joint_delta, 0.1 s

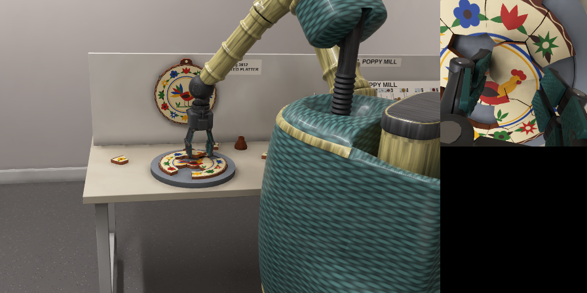R joints 146 16 8 112 -28 -38 55, 689 -259 59, 0 1 -100, -57 -82 -1, 61. Torso joints 487. Base. Camera -398 946 711, 59 -72 -36, -76 -65 4

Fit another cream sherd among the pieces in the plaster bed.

R499499498500502500499492 B500500500
